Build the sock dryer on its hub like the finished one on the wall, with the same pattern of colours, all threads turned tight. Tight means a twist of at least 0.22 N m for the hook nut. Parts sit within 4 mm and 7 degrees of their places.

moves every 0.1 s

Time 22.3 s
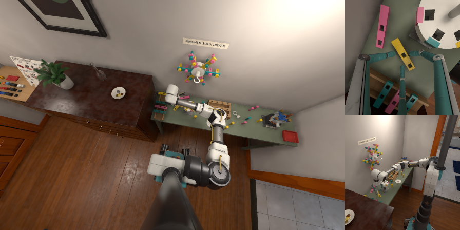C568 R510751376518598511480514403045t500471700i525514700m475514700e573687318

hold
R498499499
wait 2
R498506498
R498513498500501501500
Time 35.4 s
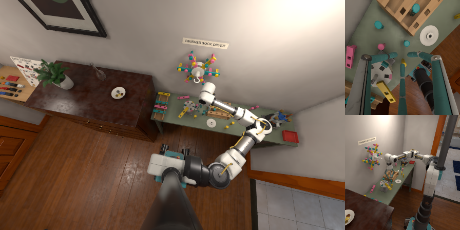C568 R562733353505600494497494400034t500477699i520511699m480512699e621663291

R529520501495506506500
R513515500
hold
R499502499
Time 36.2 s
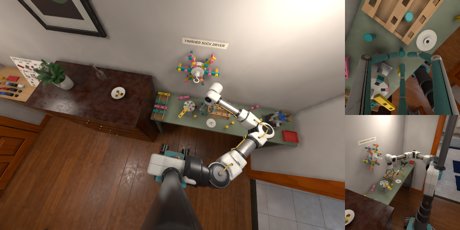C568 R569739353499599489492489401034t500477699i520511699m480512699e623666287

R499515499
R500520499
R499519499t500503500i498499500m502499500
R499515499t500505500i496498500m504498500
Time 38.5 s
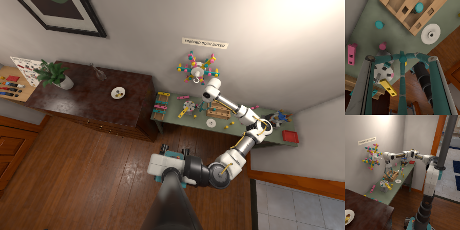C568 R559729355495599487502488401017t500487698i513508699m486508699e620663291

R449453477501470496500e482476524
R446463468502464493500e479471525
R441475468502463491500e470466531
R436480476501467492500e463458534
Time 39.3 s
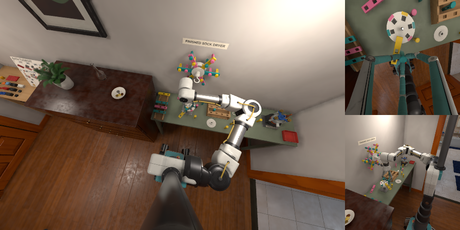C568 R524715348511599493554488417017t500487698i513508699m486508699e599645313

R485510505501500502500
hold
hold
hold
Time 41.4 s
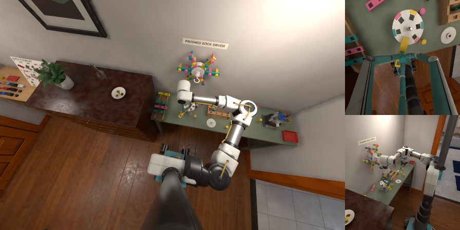C568 R521722350510599494555490417017t500487698i513508699m486509699e597649314

R499517500500507500500
R500522500500504500500
R500524500t500515495i475487489m525488490
R500522500
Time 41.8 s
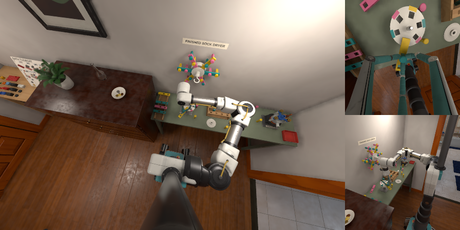C568 R522727350510599494551490415017t500487698i513508699m487509699e597653314

R499518499
R499511499
R499505499
hold
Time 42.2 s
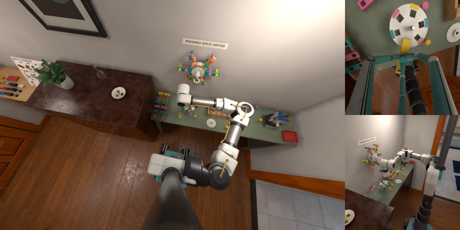C568 R522732350510599494551490415017t500487698i513508699m487509699e597655315

hold
R499501499t500508498i487493496m512493496
Rt500499500i500500501m501500500
Ri501500500m500501500
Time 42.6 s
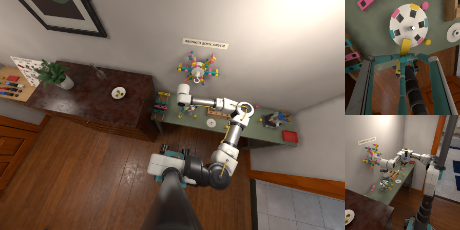C568 R522731350510599494551490415020t500485699i514509699m485510699e597655315

Rt500499500i502501500m499501500
R499501499t500498500i502501500m499501500
Rt500497500i503501500m498501500
Rt500497500i504501501m497502500
Rm497502500
R499494498i504501501m497502500
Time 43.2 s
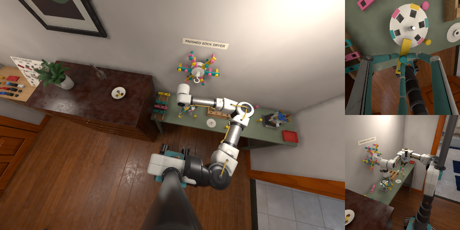C568 R522732350510599494551490415026t500482699i516511699m482511699e597655314

R499484498i504501501
R500479495t500499500m501499500
R502482491t500498500m501499500
R505490487t500497501
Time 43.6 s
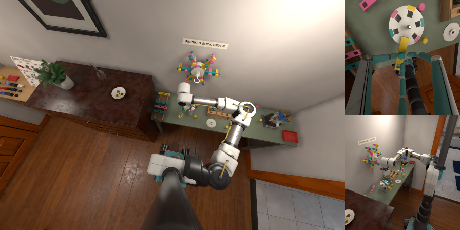C568 R522726348509599494551490415030t500480699i519511700m482512699e598653314

R507497485m499500501e511496493
R506501487
R504504492t500499500
R501505496
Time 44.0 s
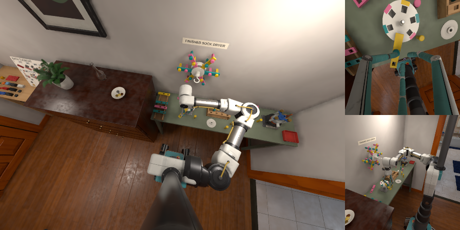C568 R524726344509599494551490415032t500478700i519511700m481512700e601651311

R500506499
R499506499
R499506499
R499505499
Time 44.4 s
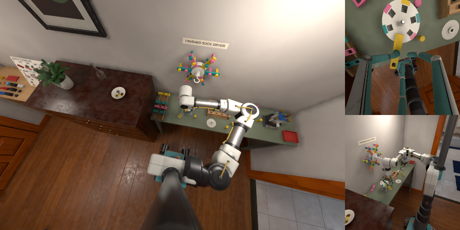C568 R524728345509599494551490415031t500480699i519511700m481512700e601652312

R499505499t500498501
hold
Rt500496502
Rt500495502
hold
Rt500494502
R500506498
R500508498t500493503
Rt500492503
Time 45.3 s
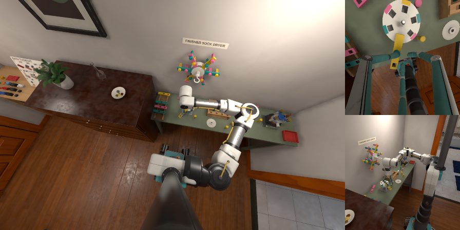C568 R524728345509599495551491414030t500481698i519511700m481512700e601653312

hold
Rt500491503
Rt500490503
hold
Rt500489504
R500504498t500487504i501500500m499500500
R499497498
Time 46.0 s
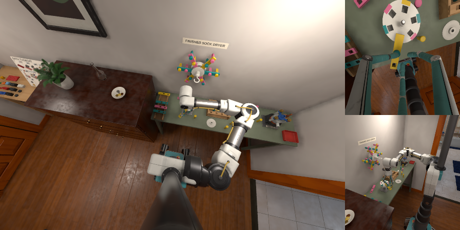C568 R524728345509599495551491414031t500480699i519511700m480512700e602653312

R503488500499504501500t500486504
R509477503501511505500t500487503
R521474509504521508500
R533478516507531508500t500507498
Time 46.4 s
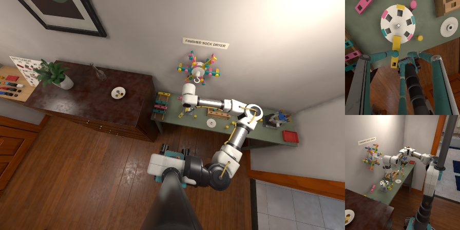C568 R527722345504600496542494410041t500466703i520511700m480512700e606651307

R542491524510538506500t500510497
R546504531513542503500t500509497e532505469
R546513534514544501500
R544517535513544501500
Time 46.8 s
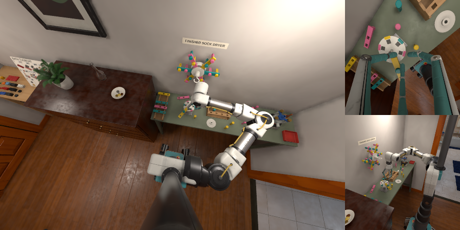C568 R539721354499600506504506400034t500476700i520511700m480512700e617652297

R539518532510545503500
R531518529505545506500
R522518524500545509500
R513517520495544511500
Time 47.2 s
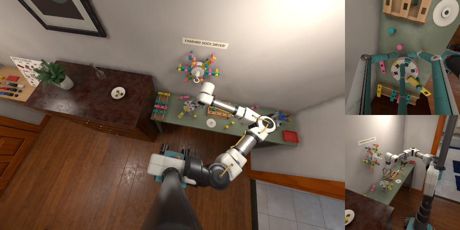C568 R553728366500599515447513416034t500476699i520511700m480512700e620657293

R508516517491543511500e495510505
R504515514488541511500e492508508
R502517512489536509500e492508508
R501520508491527506500
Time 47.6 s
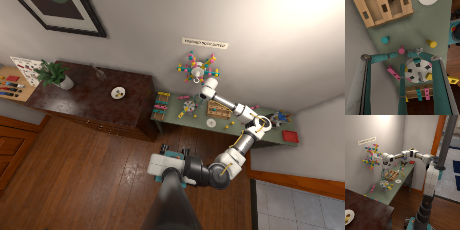C568 R555734371493600505413496450034t500476699i520511700m480512700e618661295

R500518504494517504500
R500511502
hold
R499500499500501500500
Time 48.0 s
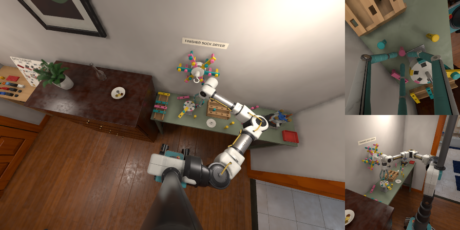C568 R555739372489599501407490464034t500476699i520511700m480512700e616663296

hold
hold
R500507498
R500515498
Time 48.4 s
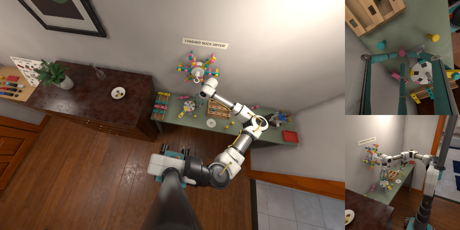C568 R556740372489599501407491464034t500476699i520511700m480512700e617663296

R500521498
R499519499t500502500i497499500m503498500
R499515499t500504500i495498500m505497500
R499510499t500504500i496498500m505497500
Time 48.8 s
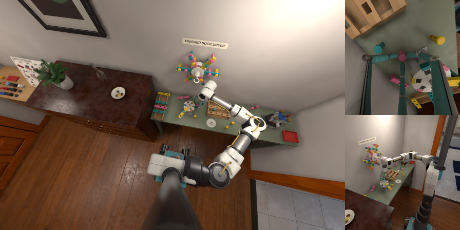C568 R556747372489599501407490464027t500479699i517510700m483510700e616667296

R499506499t500504500i496497500m505497500
Rt500504500i496497500m505497500
Rt500504500i496497500m505497500
Rt500502499i496498498m505497498
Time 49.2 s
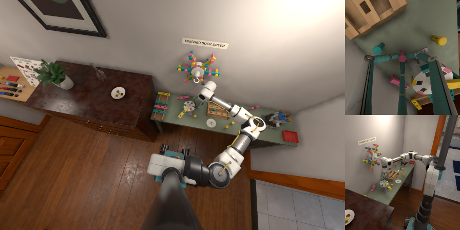C568 R556748372489599501407491464020t500483700i514508700m487508701e616667296

Rt500509497i487492495m514492494
Rt500516494i478488491m522488490
Rt500519493i476486489m524486489
hold
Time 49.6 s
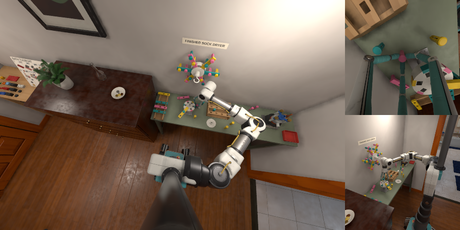C568 R556748372489599501407491464017t500484698i513508699m488507699e616667296

hold
R499485496500497499500t500517494
R498470491500493498500
R498451482500485497500
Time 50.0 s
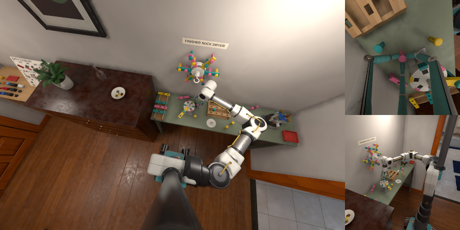C568 R556743370491600501409492460017t500484698i513508699m488507699e616666296

R496441474499478496500e509469494
R492434468498472496500e507465496
R486434464497467496500e502465500
R474443463497462496500e496472506
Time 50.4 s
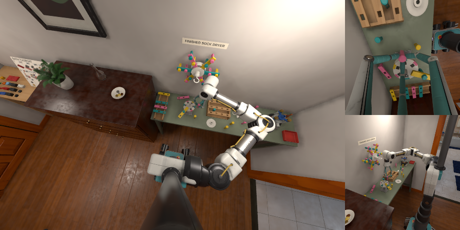C568 R553722360495600497426495433017t500484698i513508699m488507699e619655295

R462454464497459496500e487477514
R449470466497457496500e478484523
R440481468498456497500e473489527
R435491470497456498500
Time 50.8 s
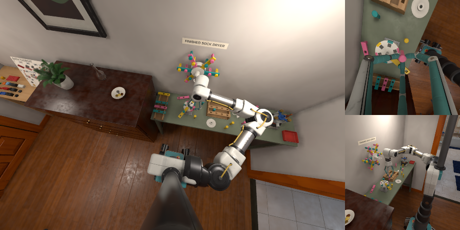C568 R537712349502600494467495406017t500484698i513508699m488507699e613648301

R434495471497456499500
R439498475497456499500
R447501479498456500500
R462506486499458501500
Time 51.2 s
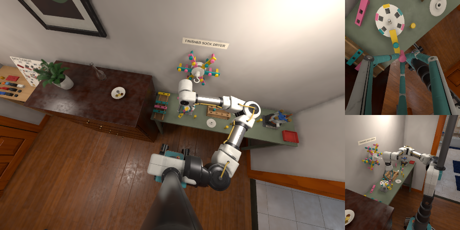C568 R518711341506600493518492402017t500484698i513508699m488507699e600648312

R476510492499460502500e484509510
R487515496500468502500e493511504
R493519498500478502500
R496515498500488501500
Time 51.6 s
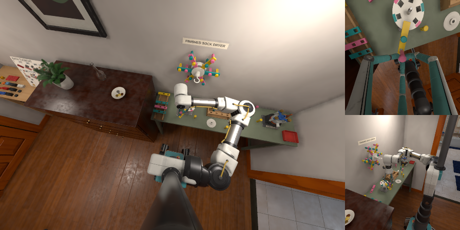C568 R514717340507600495551492414017t500484698i513508699m488507699e596651315

hold
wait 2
Ri477485489
hold
R499500500500501500500
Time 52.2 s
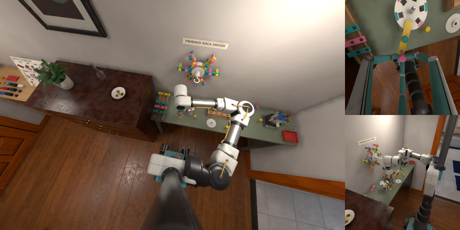C568 R514718340507600495553492416017t500484698i513508699m488507699e596653315

R499500500500503500500
R499502500
R500503500500503500500
R500505499
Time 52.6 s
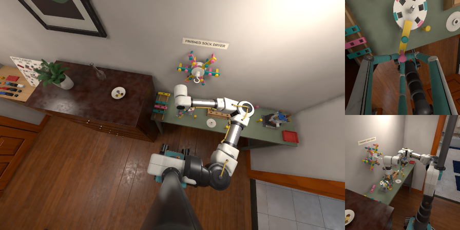C568 R514719340506600495551492414017t500484698i513508699m488507699e596653315

R500506500
R499505499500500500500
hold
hold
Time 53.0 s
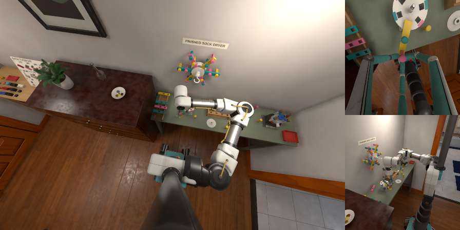C568 R514721340506600495550492414017t500484698i513508699m488507699e596654315

hold
R499507499
R499515499
R500523499
R500526500
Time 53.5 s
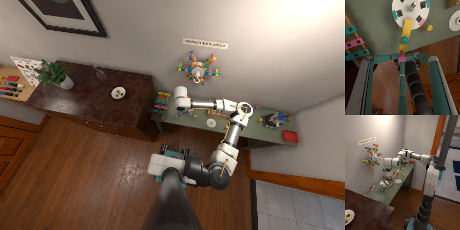C568 R514725340506600495550492414017t500484698i513508699m488507699e596657315

R500525500
R500521500
R500513500
hold
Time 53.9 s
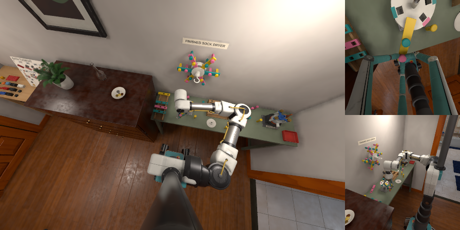C568 R514732340506600495551492414017t500484698i513508699m488507699e596661314

hold
hold
hold
R499502500499500500500
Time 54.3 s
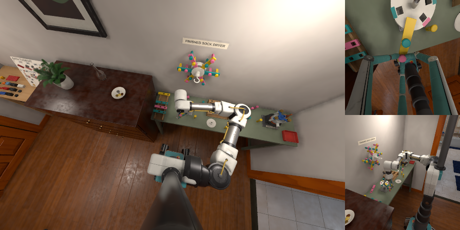C568 R514732340506600495550493414017t500484698i513508699m488507699e596661314

hold
hold
Ri478484490m524487489
R499501499t500508497i489492495m512493495
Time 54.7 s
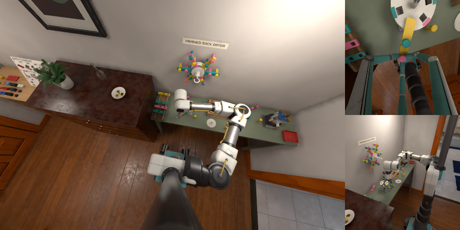C568 R514732341506600494550492414017t500484698i512508698m488507699e596661315

Rt500501500i500500501m500500501
Rt500499500i501501500m499500500
Rt500499500i501501500m499501500
R499501499t500498500i502501500m499501500
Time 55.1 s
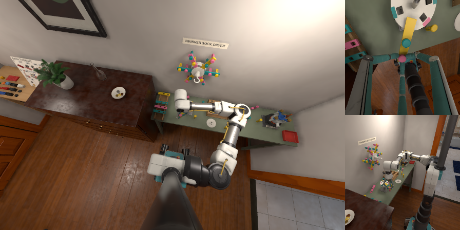C568 R514732340506600494550492414022t500481699i514509698m486508699e596661314

Rt500498500i503501501m498501500
Rt500497500i504502501m497502500
Rt500499500i505502501m496502500
R499500499t500501500m498502500
R499492499i505502501m500501500
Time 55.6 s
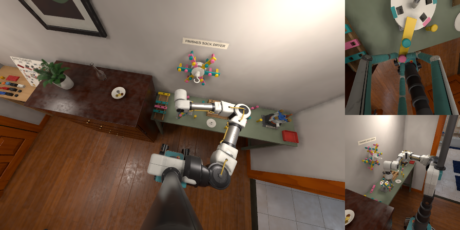C568 R514732340506600494550492414028t500480699i518510699m483510699e596661314

R499482498i504502501m500501500
R500478495t500498500i501501500m498501500
R503483491
R506492488t500498501m498501500
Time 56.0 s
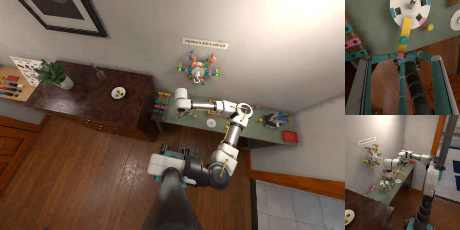C568 R515726339506600494550492414031t500479699i519512699m481511699e597658314

R507498487
R505502490
R502505494t500499500
R500506498
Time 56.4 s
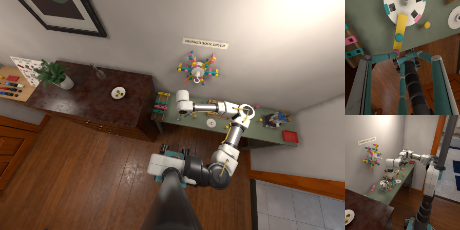C568 R517727336506600494550492414033t500477700i519512699m480511700e599659312

R499506499
R499506499
R499506499
R499505499
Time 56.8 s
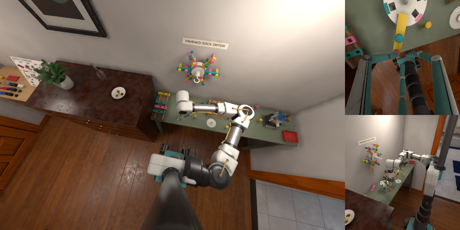C568 R517729336506600495551492414031t500479699i519512699m480511699e600660312

R500504499t500498501
hold
Rt500496502
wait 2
R500506499t500495502
R500507499
Rt500494502
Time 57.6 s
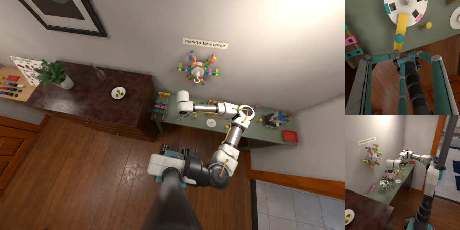C568 R517729337505600495551493414031t500480699i519512699m480511699e600660312

hold
Rt500493503
Rt500492503
hold
Rt500491503
R500504499t500484503i505503500m495503500
R500498498t500482503i506503500m494503500
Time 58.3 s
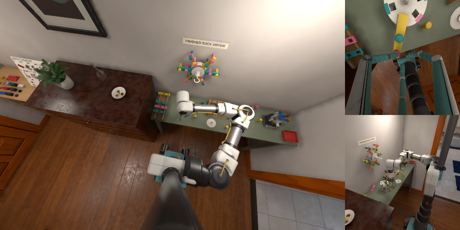C568 R517729337505600495551493414036t500478699i522513699m478513700e600660313

R496492502499502499500t500481503
R488488510500505499500t500483503e489489508
R476488521501510499500t500498500
R463490533503516500500t500508498
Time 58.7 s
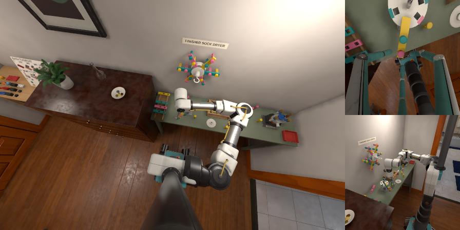C568 R512726340506600495544493411052t500462701i525515699m475515700e596657315

R453497542504520500500t500510498
R448503549506523501500
R446508551506525501500
R446512551506525502500t500501500
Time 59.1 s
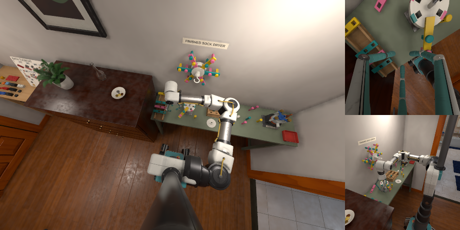C568 R496727357505600499519498402046t500470700i525515699m475514700e580658322

R446517551506525502500
R448524550506524502500
R452529546506522502500e444514509
R457532541505520503500
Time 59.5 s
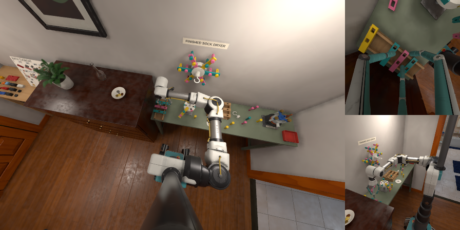C568 R481734372503600502495503400046t500471700i525515699m475514700e560662327

R465532532504516503500
R477531522503511502500
R487524512503506501500
hold
